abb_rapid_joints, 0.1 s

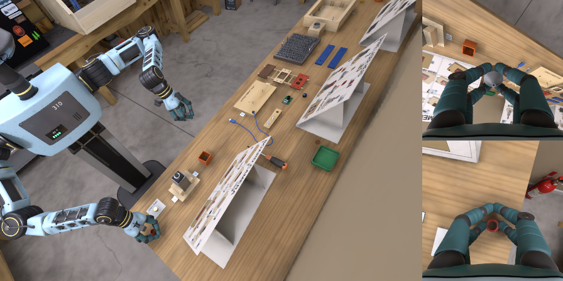R joints 54 23 -67 81 41 -68 126, 598 -65 24, 44 15 -89, 31 -95 -1, 0, tips 19 -4 131, 19 7 131, -19 17 130, -19 -17 131. L joints 108 91 -104 132 -109 81 162, 428 364 194, 38 14 -91, -48 87 -7, 3, tips 19 11 130, 19 -9 130, -19 -7 130, -19 9 130. Torso joints 750. Base. Camera 983 73 861, -48 31 -82, 74 65 -18
T_ROB_R: MoveAbsJ [53.6,22.9,-66.9,80.6,40.8,-67.6,125.7], vmax, fine, tool0;
T_ROB_R: g_MoveTo 0.0;
T_ROB_R: Set_thumb [18.6,-4.2,130.7];
T_ROB_R: Set_index [18.6,7.1,130.8];
T_ROB_R: Set_middle [-18.6,16.9,130.4];
T_ROB_R: Set_ring [-18.6,-17.3,130.6];
T_ROB_L: MoveAbsJ [107.8,91.1,-103.9,132.0,-108.8,81.4,161.9], vmax, fine, tool0;
T_ROB_L: g_MoveTo 3.3;
T_ROB_L: Set_thumb [18.8,11.0,129.7];
T_ROB_L: Set_index [18.6,-8.5,129.7];
T_ROB_L: Set_middle [-18.6,-7.0,129.9];
T_ROB_L: Set_ring [-18.6,9.2,129.7];
Set_torso [750.5];
Set_base [0.0,0.0,0.0];

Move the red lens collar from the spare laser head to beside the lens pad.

T_ROB_R: g_MoveTo 26.1;
T_ROB_R: Set_thumb [18.6,-23.0,131.1];
T_ROB_R: Set_index [18.6,23.1,131.2];
T_ROB_R: Set_middle [-18.6,24.0,130.9];
T_ROB_R: Set_ring [-18.6,-23.8,131.0];
T_ROB_L: g_MoveTo 0.0;
T_ROB_L: Set_thumb [17.1,3.0,126.2];
T_ROB_L: Set_index [22.6,5.5,122.7];
T_ROB_L: Set_middle [-14.6,4.0,124.8];
T_ROB_L: Set_ring [-14.6,-3.8,123.7];
